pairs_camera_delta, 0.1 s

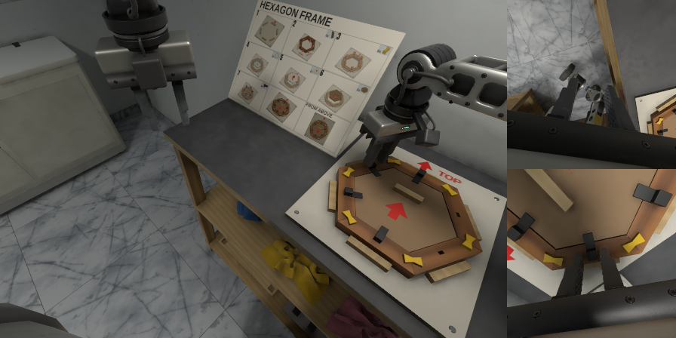R 275 -23 533, 0 67 74, -96 21 -18, 24. L -137 -81 384, 0 67 75, 96 -20 18, 38. Base. Camera 444, 0 -67 -75

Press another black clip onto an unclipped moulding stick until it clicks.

R: position x=+10 y=+2 z=-20 rotation rx=+0.0 ry=-0.6 rz=-0.7 grip=+6 | L: position x=+0 y=+0 z=+0 | base forward=+0 left=+0 turn_left=+0.0
